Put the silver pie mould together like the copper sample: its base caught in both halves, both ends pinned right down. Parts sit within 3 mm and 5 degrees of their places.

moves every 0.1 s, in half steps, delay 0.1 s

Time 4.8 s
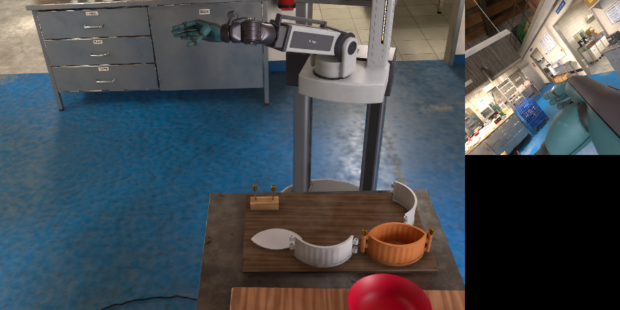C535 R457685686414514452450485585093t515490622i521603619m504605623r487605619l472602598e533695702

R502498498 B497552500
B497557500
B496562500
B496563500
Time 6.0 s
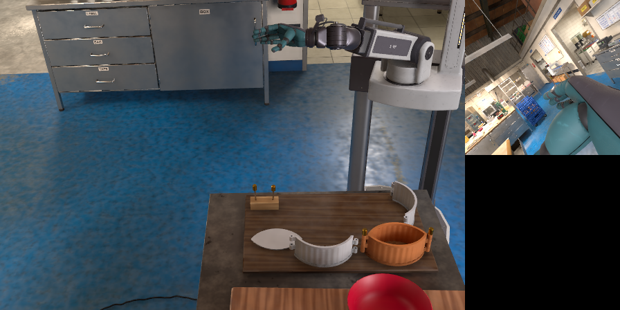C535 R524684666414514452450485585093t515490622i521603619m504605623r487605619l472602598e598695683

B498521500
B499512500
hold
hold
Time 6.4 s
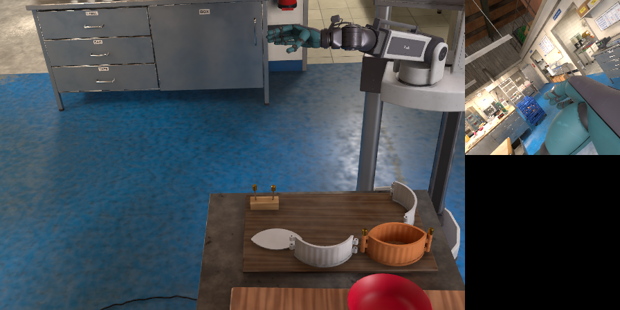C535 R534684664414514452450485585093t515490622i521603619m504605623r487605619l472602598e607695680

hold
hold
hold
hold
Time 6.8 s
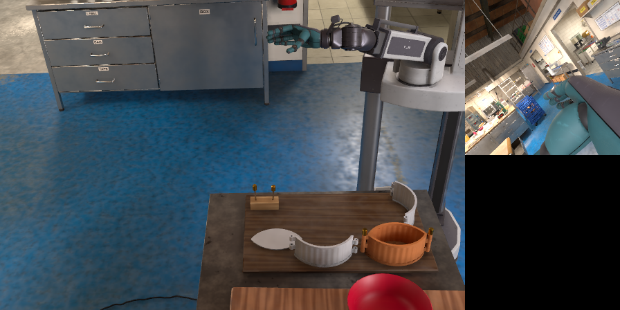C535 R534684663414514452450485585093t515490622i521603619m504605623r487605619l472602598e608695680

Ri501500500r500493502l500499501
Ri502500500m501500500r500469502l501484506
Rm502500500r502440484l505455503
Rm502500500r503438461l508440484
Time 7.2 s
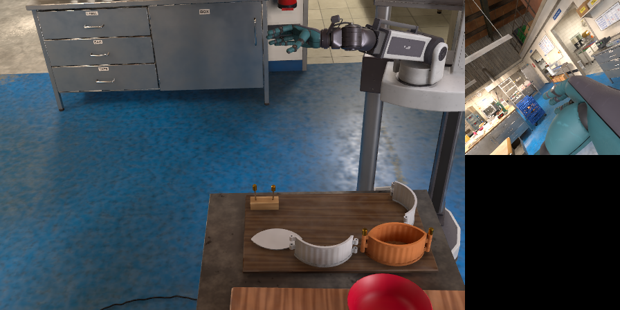C535 R533684663414514452450485585093t515490622i523603619m505605623r489571621l473582605e607695680

Ri501500500r501460458l508453470
Rr501488477l505477474
Rr501498492l503492484
Rr501499497
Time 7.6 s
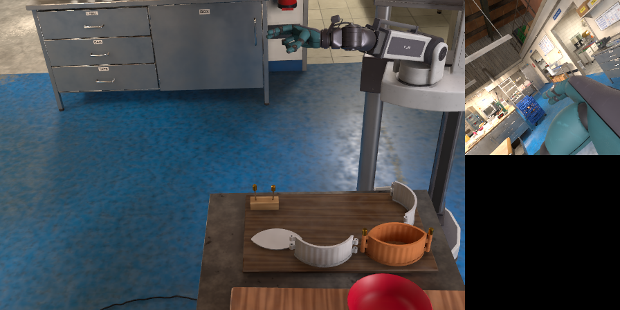C535 R533684663414514452450485585093t515490622i524603619m506605623r491532581l480535578e607695680

R508500492502500498500t500504500i500497501m500497500l502498495
R529500481505498495500t500507500i500494502m500493500
R550498469508494492500t500510500i500492503m500490500
R569498458512492487500t500510500i500492502m500489500r500500499
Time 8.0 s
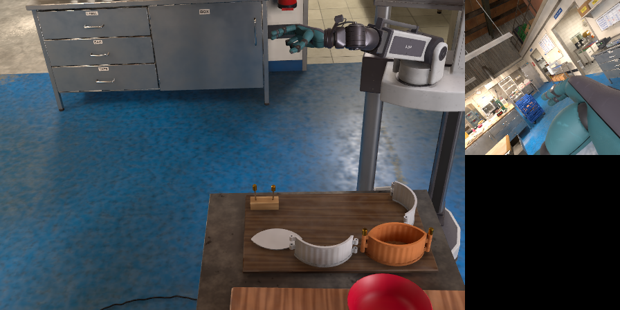C535 R540684660415519450448484584086t515497622i524598621m506598623r491531579l481532571e613694679

R581498450515490484500t500511500i500491502m500489500
R585496441519488482500t500511500i500490501m500489500
R589496438520486481500t500510500i500490501m500489500
R590496442520484481500t500507500i500490500m500489500
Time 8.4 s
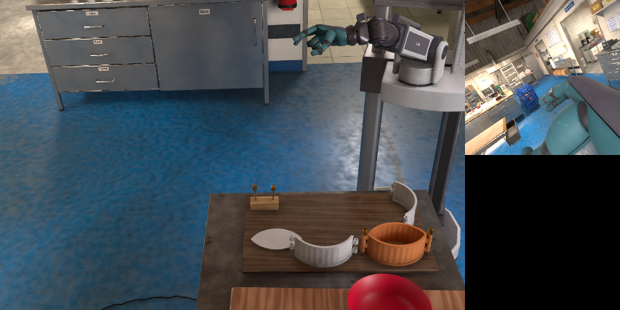C535 R556684651421533448441481578063t515509622i524587623m506586623r491531578l481532571e623689675

R593496447520480481500t500506500i500490500m500489500
R594498453520480479500t500505500i500489500m500489500
R597498454520478479500t500506500i500489500
R594498453522478481500t500507500i500495500m500495500
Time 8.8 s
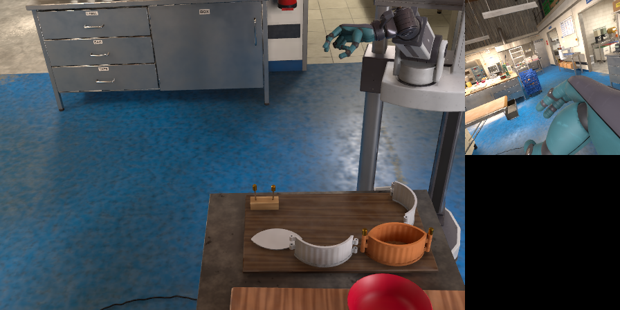C535 R579684639436553444427480565039t515518622i524572623m506571623r491531578l481532571e641680669

R588500452525478482500t500507500i500495500m500496500
R584502451527476482500t500507500
R576510453527476482500t500504500
R572516454527478482500i500498500m500499500
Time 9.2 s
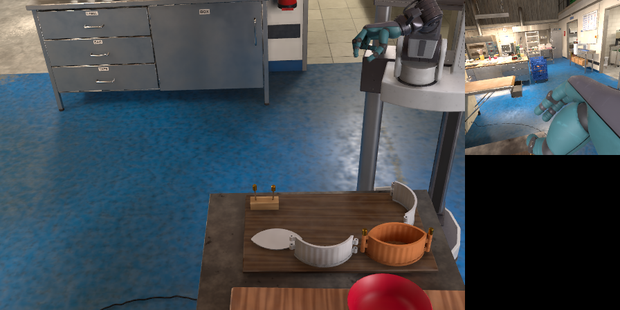C535 R596685631450568446416479550028t515525622i524567623m506567623r491531578l481532571e650675666

R566524455529480481500t500506498i500497499m500497499r500500498l501500498
R562532458531480483500t500502500i500500499m501500500r500500499l501501500
R559542461532480485500i500501500m500501500
R557548461532480485500r500500501
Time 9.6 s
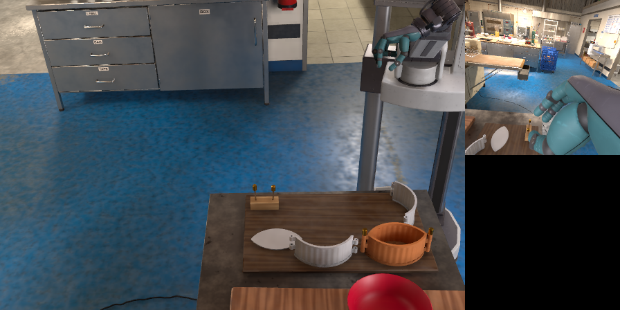C535 R613693622468585458407480531023t515528622i524566622m506566623r491531578l482532570e659672656

R554554464532482485500
R550562465532484485500
R544570468532486487500
R542578468534486486500
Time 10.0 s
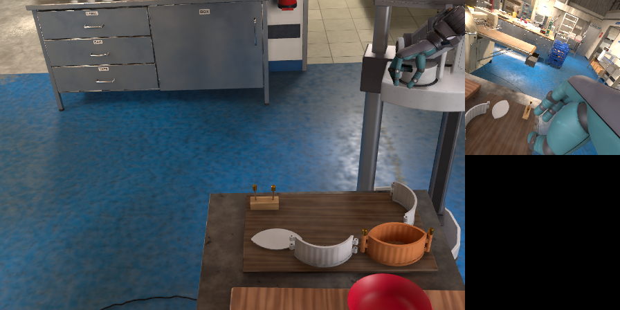C535 R625706615480595477403484516024t515528622i524567623m506567623r491531579l482533571e664677647

R539584471534486488500
R535592474534488488500
R532596477534490488500
R526600478535492490500
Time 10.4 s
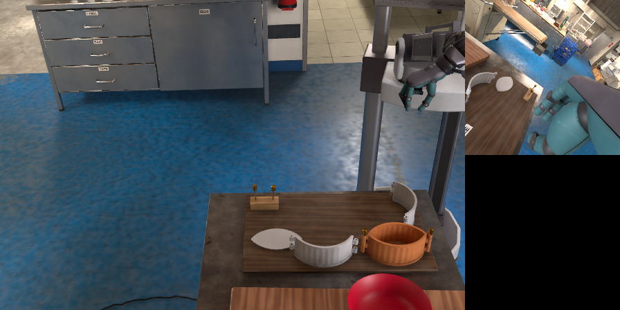C535 R634726610489599501401489504024t515528622i524567623m506567623r491531579l482533571e668689635

R522604479533492491500
R520606481531494491500
R517606484531496493500
R512608487530496496500
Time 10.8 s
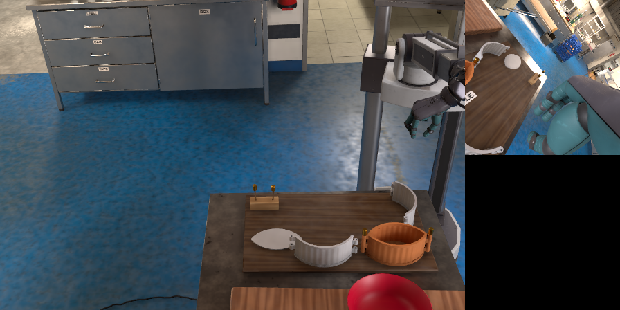C535 R639748607494597524400494498024t515528622i524567623m506567623r491531579l482533571e670707624

R510608490527496494500
R508608490525496494500
R506608490526498496500
R505610493526500496500
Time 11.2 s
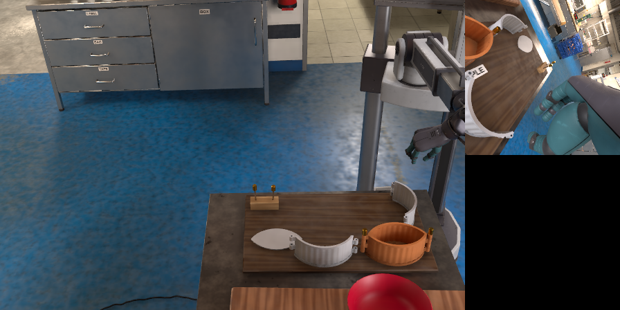C535 R641772606495590543400497494024t515528622i524567623m506567623r491531579l482533571e671727614

R503602493522500497500
R499588496518498498500
R500570498514498499500
R500552498510500498500
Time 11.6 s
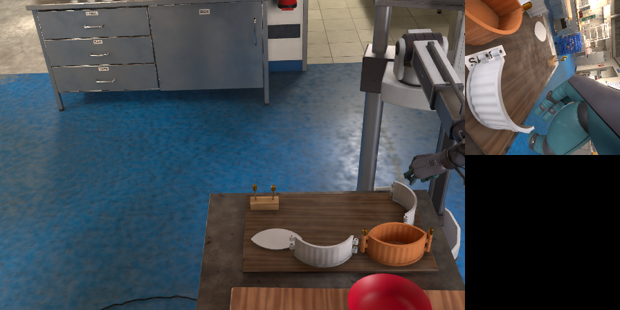C535 R642791606496582556400499494024t515528622i524567623m506567623r491531579l482533571e672746607

R498532498506500499500
R496514499
hold
hold
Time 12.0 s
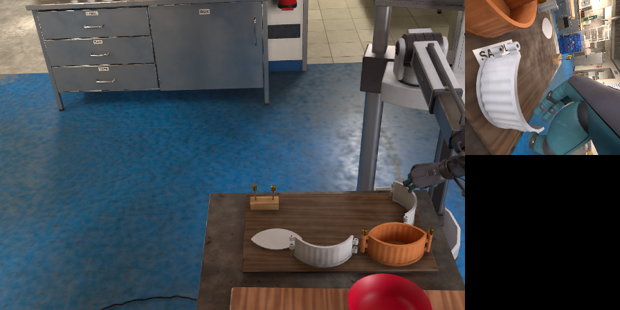C535 R642795605496581559400500494024t515528622i524567623m506567623r491531579l482533571e671750606

hold
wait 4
R496512499t500503499m500499500r500500499
R496526499t500508498i499497499m500497499r500499498l501500499
R496536499t500502500i500499500m500499500r500500499l501500500
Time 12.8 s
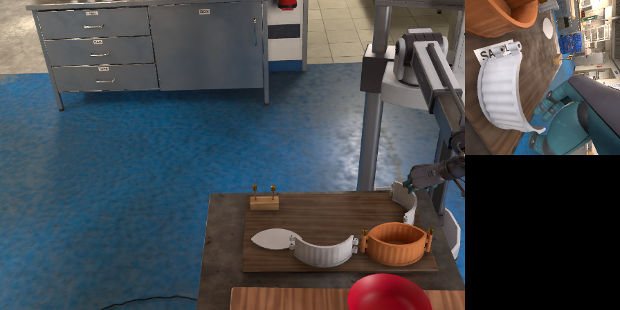C535 R641798605496581559400500494020t515531621i524566623m506566623r492531578l482533570e671752606

R496542499t500502500i500499500m500499500
R496540499t501506498i500497500m500496499r500499497l501499498
R498536498t500498500i500499500m500499500r499500500l500500501
R498528498
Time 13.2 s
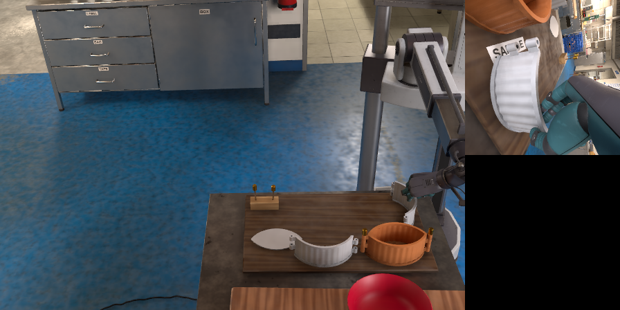C535 R641805605496581559400500494014t516535621i523564623m506563622r492531577l482532569e671758605

R498522498m500502501r500501501
R498512500
Ri500501500
Rl501500500
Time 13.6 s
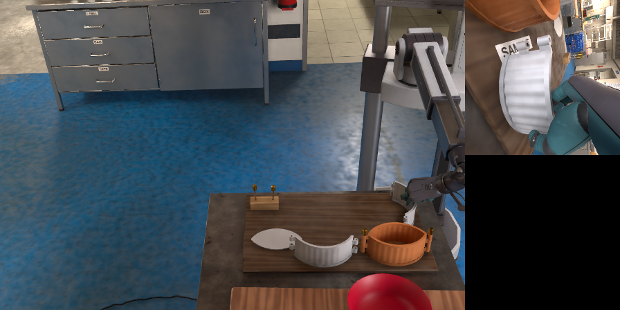C535 R641809605496581559400500494020t515530622i524565623m506565623r491532578l482532571e671762605

Rt500503500i500498500m500496500
Rt500504500i500497500m500495500
Ri500496500m500495500
Rt500504501i500496500m500495500
Rt500503500i500496499m500495500
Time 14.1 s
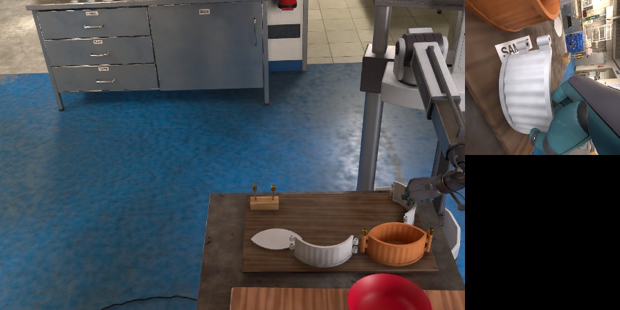C535 R641809605496581558400500494013t515533622i524562623m506560623r492532578l482532571e671762605

Rt500504500i500496499m500495500
Rt500505500m500499500
Ri500501500
Rt500505500
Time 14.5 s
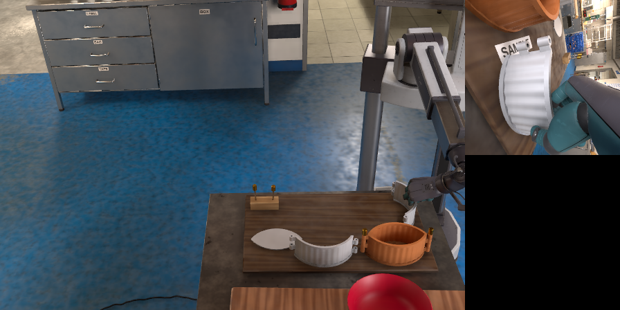C535 R641809605496581558400500494004t515537622i524557622m506556623r492532578l482532571e671762605

Rt500499500
hold
Ri500501500
Rt501509497i500502501m500495498r500499499l500500499
Rt502517493i499498499m500491496r500499496l501499497
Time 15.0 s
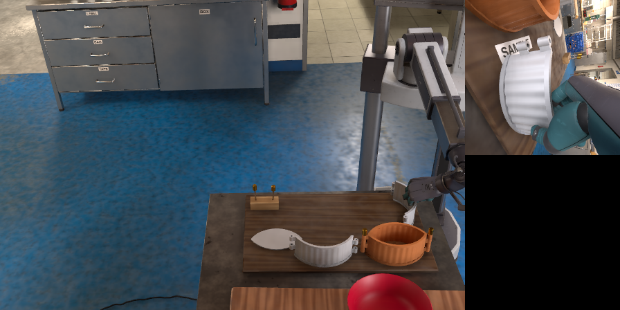C535 R641809605496581558400500494004t515539622i524560622m506556623r492532578l482532570e671762605

Rt503522490i499494498m499489494l502499496
Rt502519491i499494498m499488494r500499496l502500496
Rr500499496l502500496
Rr500499496l501499496
Rr500499496l501499496
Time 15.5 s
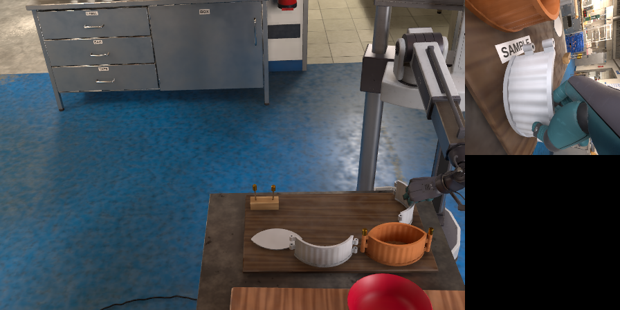C535 R641809605496581558400500494000t516543621i523559622m507556623r492530572l483531563e671762605

Rt501517492r500499496l501499496
Rr500499496l501500497
R498494498r500499496l501500498
R498482498r500499496l500501498
R498468500
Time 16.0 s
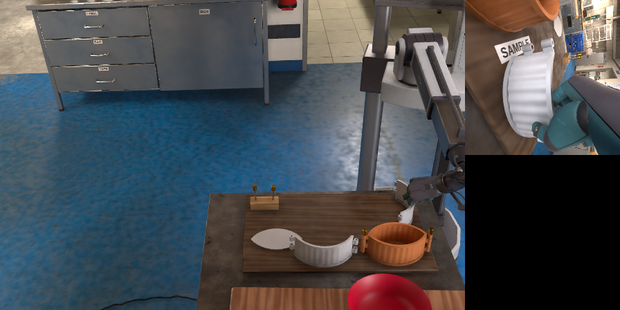C535 R641808605496581558400500494000t516543621i523559622m507556623r492529568l484530559e671761605

R498456500r500500496l500501499
R498458498
R498478498
hold
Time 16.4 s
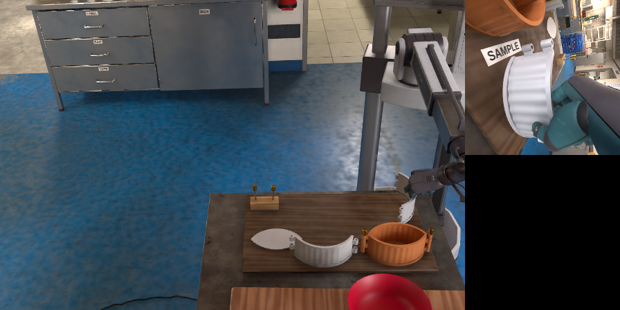C535 R641800605496581558400500494000t516543621i523559622m507556623r492528565l483531557e671754605

hold
hold
R498476500
R498450500
R494426499500498500500
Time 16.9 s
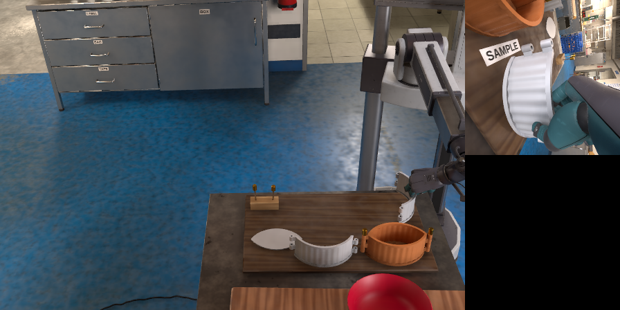C535 R641797605496581559400500494000t516543621i523559622m507556623r492528565l483531557e671750606

R484416499500494500500
R456430497500484500500
R427454495500472500500
R413478494500464500500
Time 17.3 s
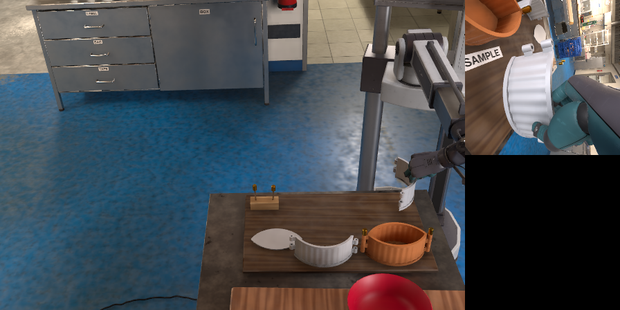C535 R637783605493581558401500488000t516543621i523559622m507556623r492528565l483531557e668740607

R409494497500460500500
R409500497500460500500
R409500497498462500500t500516493m498488494r500501498
R409500495498462500500
